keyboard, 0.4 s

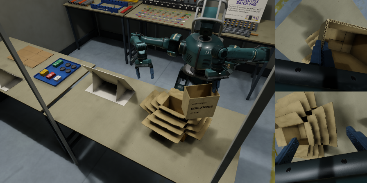R 19 843 1030, 13 88 -45, -77 37 51, 110. L 390 726 754, 4 95 -30, -100 1 -9, 3. Base. Camera 1170, -3 69 72, 100 4 0

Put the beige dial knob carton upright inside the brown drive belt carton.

L> a41 f21 w48 e23 x3
